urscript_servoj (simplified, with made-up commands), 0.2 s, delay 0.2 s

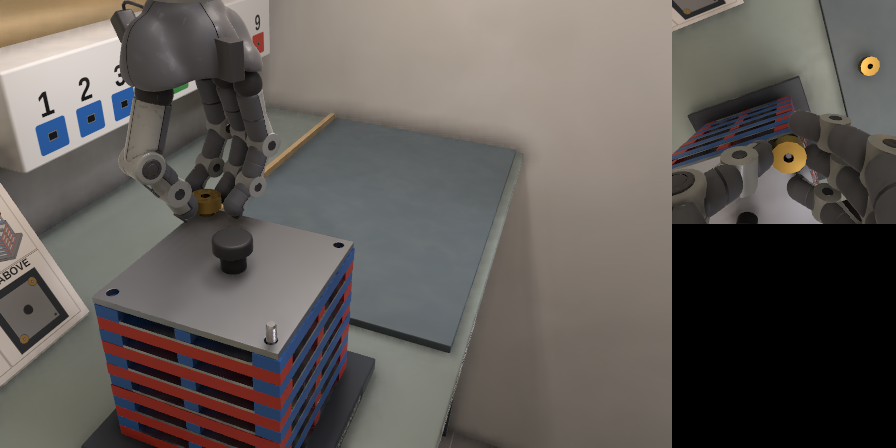R joints -4 34 21 81 -35 79 103, 647 193 201, 0 0 -100, -14 -99 0, 22, tips 0 -20 175, 30 12 176, 0 26 179, -30 14 176. Torso joints 764. Base. Camera 270 530 462, 47 -72 -51, -82 -57 4
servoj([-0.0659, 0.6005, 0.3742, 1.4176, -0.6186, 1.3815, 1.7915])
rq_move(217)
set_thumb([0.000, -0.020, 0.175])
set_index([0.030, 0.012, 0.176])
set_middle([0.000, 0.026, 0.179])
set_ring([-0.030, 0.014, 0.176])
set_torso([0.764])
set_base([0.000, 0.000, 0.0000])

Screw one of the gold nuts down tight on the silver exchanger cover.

servoj([-0.1526, 0.5832, 0.2380, 1.4219, -0.5315, 1.3610, 2.5466])
rq_move(242)
set_thumb([0.000, -0.016, 0.174])
set_index([0.030, 0.013, 0.176])
set_middle([0.000, 0.021, 0.177])
set_ring([-0.030, 0.015, 0.176])
set_base([0.000, 0.000, -0.0005])
